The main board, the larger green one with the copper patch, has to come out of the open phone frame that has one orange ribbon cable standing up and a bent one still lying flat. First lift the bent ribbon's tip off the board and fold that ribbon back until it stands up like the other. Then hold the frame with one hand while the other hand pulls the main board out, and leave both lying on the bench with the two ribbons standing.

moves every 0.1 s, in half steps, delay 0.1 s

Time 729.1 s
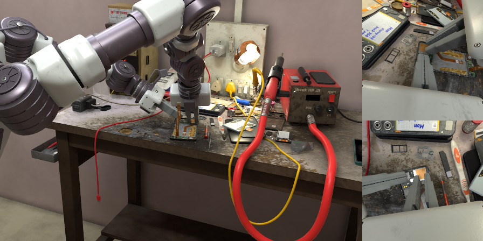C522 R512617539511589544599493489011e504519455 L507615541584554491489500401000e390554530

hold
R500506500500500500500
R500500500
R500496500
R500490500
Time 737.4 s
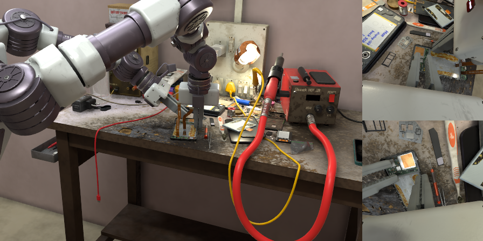C522 R516619530502599516599499490001e500521462 L509612538575565492490500401013e396547524

hold
hold
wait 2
L503502501
L503504503
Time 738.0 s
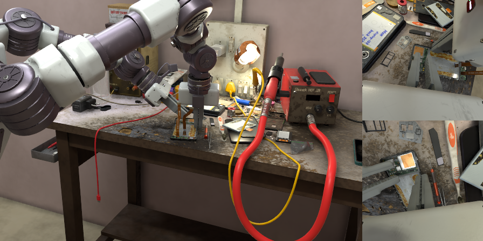C522 R516619530502599516599499490001e500521462 L509612538575566493490500400013e397547523

hold
hold
hold
L503504501499500498500
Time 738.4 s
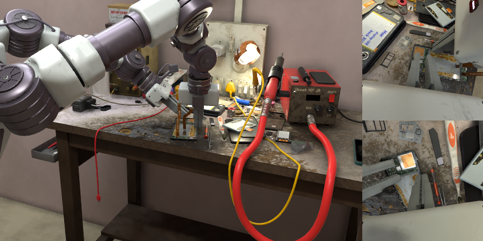C522 R516619530502599516599499490001e500521462 L510612538575566492490500400013e397548523

L507510502499500496500
L506514500
L502514499
L500510500
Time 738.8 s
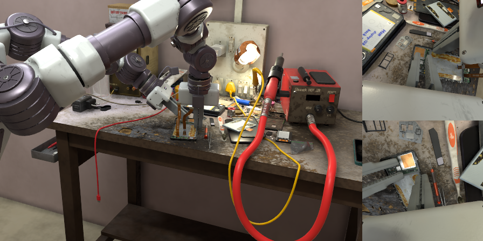C522 R516619530502599516599499490001e500521462 L511614538576565492490499400013e398550523

L498508501
hold
L498504501500500500500
L498504501500500500493
L500506500
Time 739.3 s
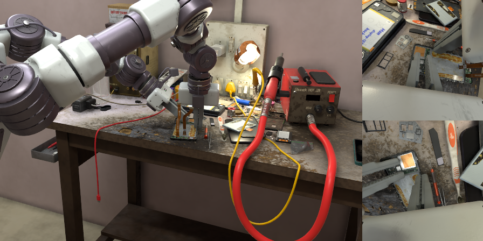C522 R516619530502599516599499490001e500521462 L511615538576564492490500400013e397551523

hold
hold
hold
hold
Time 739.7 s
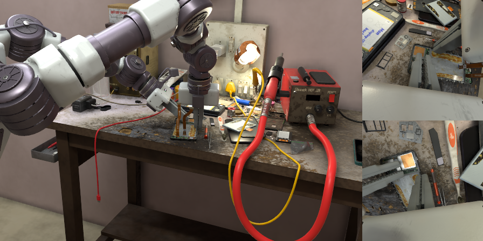C522 R516619530503599517599499490001e500521462 L511615538576564492490500401007e398551523

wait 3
L499500503
L499496503
L499492503
L499488503
L501488502
L500486500
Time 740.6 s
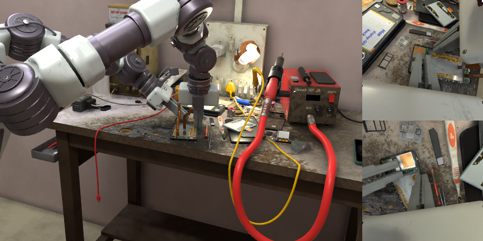C522 R516619530502599517599499490001e500521462 L511614538576564492490500400007e397550523

L500484500
L498484501
hold
hold
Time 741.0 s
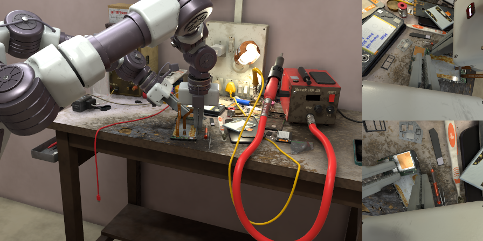C522 R516619530502599517599499490001e500521462 L511611539576564492490500400007e397548523

hold
L482500498
L463498497
L439496497
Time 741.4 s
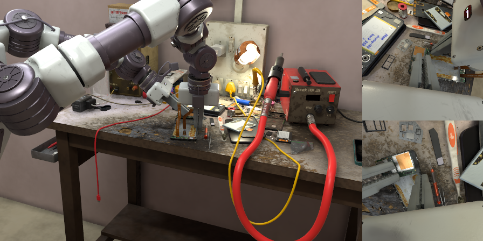C522 R516619530502599517599499490001e500521462 L510611538576564492490500400007e396547524

L427498493
L420504492
R499522498 L424512492
R499514498 L447524495
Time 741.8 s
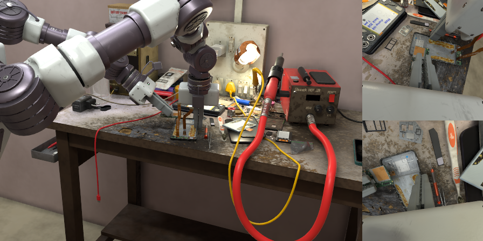C522 R516619530502599517599499490001e500521462 L495611537576564493490500400007e380540535

R500506496 L471530498
R500504496 L489528498
R500504496497500499500 L495516498
hold
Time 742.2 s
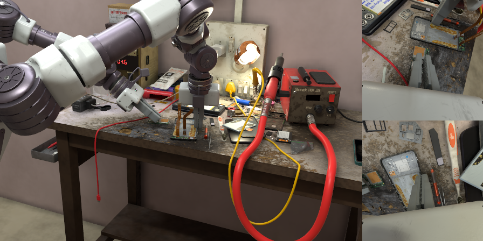C522 R516619530502599516600500490001e500521462 L489616537576564492490500400007e377542537

L497502499
R499504496
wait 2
R500504496 L498500501
R500504496497500499510 L498500501500500500507
R500502496 L498498501
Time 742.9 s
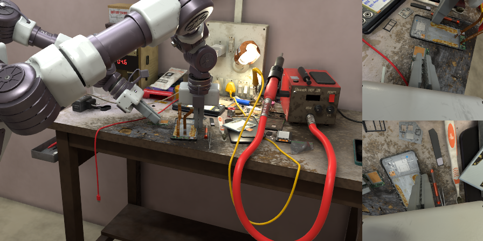C522 R516619530502599516600499490002e500520462 L489616537576564492490500400007e377542537

R499500496498500501503 L496494501
R497490499 L494486502
R499476498 L490472502500500500536
R497450499e496486495 L478452500
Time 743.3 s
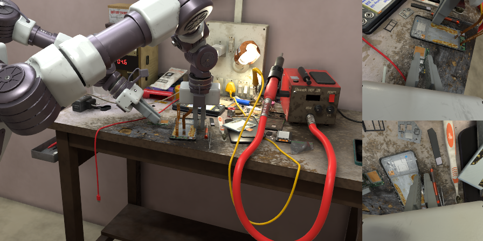C522 R516618530502599515600499490006e500520462 L489615537576564492490500400014e376541537

R497430497502500499540e496480489 L466434500
R497410497506500498540e493470481 L450422504
R499400496510500498540 L440422506
R500396494519500499539 L442432505
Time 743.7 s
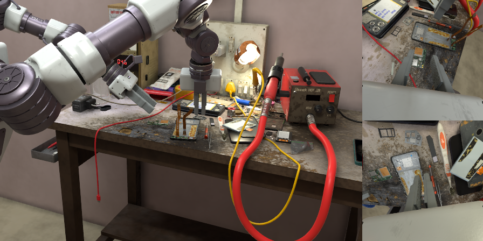C522 R516603530503598518600499490015e499513456 L481602538576564493490500400049e366529538

R503402492525500499500 L454450502
R503424492525500499500 L474474499
R502448495521500499500
R499472498513500500500 L498500501
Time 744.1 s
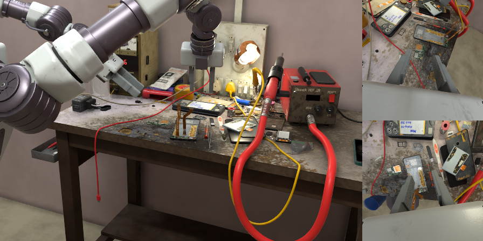C522 R517586528503594533599500490050e501507442 L474593538576564492490500400050e360524538

hold
hold
L497498499
hold
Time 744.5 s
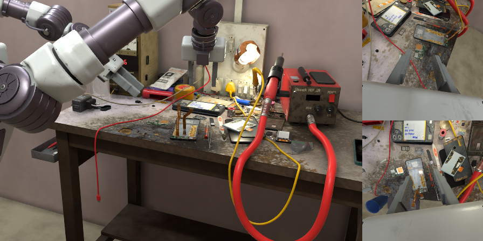C522 R517584528503593537600500490050e502507440 L474593538576564492490500400050e360524538

hold
hold
R496498495 L497496497
hold
hold
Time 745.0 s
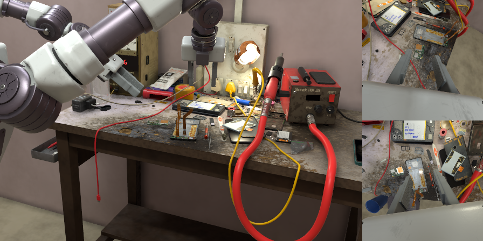C522 R517584528503593537600500490050e502507440 L474593538576564492490500400050e360524538

hold
hold
hold
hold
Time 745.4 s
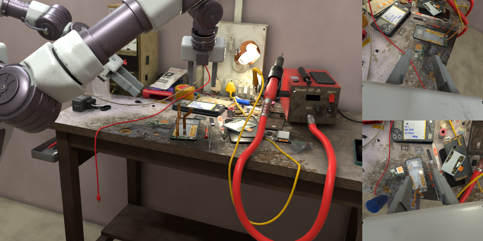C522 R517584528503593536599500490050e502507440 L474593538576564492490500400050e360524538

hold
hold
hold
hold
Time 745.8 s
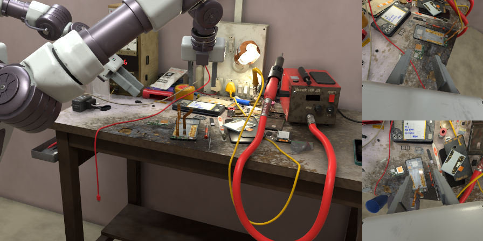C522 R517584528503593536600500490050e502507440 L474593538576564492490500400050e360524538

hold
hold
hold
hold
hold
hold
hold
hold
hold
hold
hold
hold
hold
hold
hold
hold
hold
hold
hold
hold
hold
hold
hold
hold
hold
hold
R497496499
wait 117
done
